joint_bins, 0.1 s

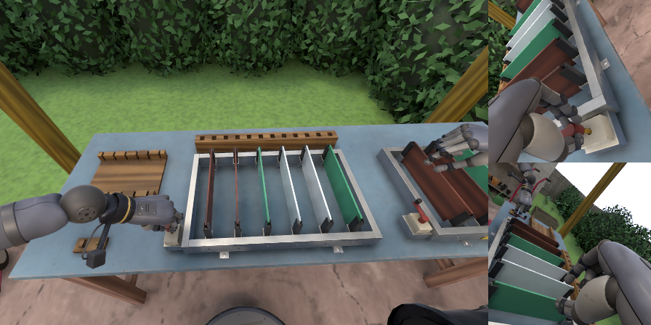R joints -4 62 34 77 124 -103 -76, 385 -499 276, 18 47 -87, 32 81 50, 10, tips 15 29 125, 15 65 125, 6 43 74, -10 41 66, -21 39 60. L joints 69 65 -98 123 80 -36 -33, 396 162 103, 15 1 -99, -10 99 -1, 11, tips 16 -30 124, 24 -55 126, 6 -58 125, -10 -43 56, -22 -42 51. Torso joints 752. Base. Camera 127 -11 660, 64 -9 -76, -13 -99 0

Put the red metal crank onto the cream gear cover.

128 128 128 128 128 128 128 27 128 128 128 128 128 128 128 128 128 128 128 128 128 128 128 127 128 128 127 127 130 126 0 128 128 128 128 128 128 128 128 128 128 128 128 128 128 128 128 128 128 128
